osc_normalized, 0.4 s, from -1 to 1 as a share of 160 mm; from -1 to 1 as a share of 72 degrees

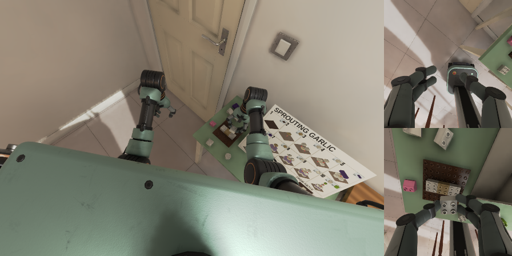R 501 -144 836, -15 11 -98, -35 -93 -5, 25, tips 0 -20 145, 12 22 146, -12 22 146. L 468 220 913, 0 0 -100, 0 -100 0, 44, tips 0 31 146, 12 -30 147, -12 -30 147. Base. Camera 115 12 1561, 42 8 -90, 19 -98 0

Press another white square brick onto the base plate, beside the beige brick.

[0.204, -0.036, -0.218, -0.074, -0.036, -0.161, 0.94, 0.000, 0.000, 0.000, 0.000, 0.011, 0.006, 0.000, -0.008, -0.006, 0.000, 0.000, 0.000, 0.000, 0.000, 0.000, 0.29, 0.000, 0.000, 0.000, 0.000, 0.000, 0.000, 0.000, 0.000, 0.000, 0.000, 0.000, 0.000]
